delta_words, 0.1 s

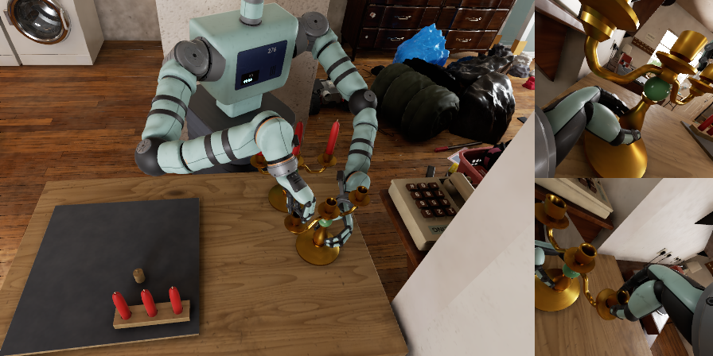R 113 600 486, 0 100 -5, 67 -4 -74, 14, tips 11 21 105, 14 57 106, 5 38 58. L 204 737 532, -85 26 -47, -48 -1 87, 31, tips 13 -15 105, 18 -58 105, 4 -60 105. Base. Camera 790, 5 71 71, 100 -7 0

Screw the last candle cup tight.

R right 0 open 1t503498500i498502500m500500499 L left 1 down 2 tipaway 0 close 15t496481495i500510497m501509497 B500500500
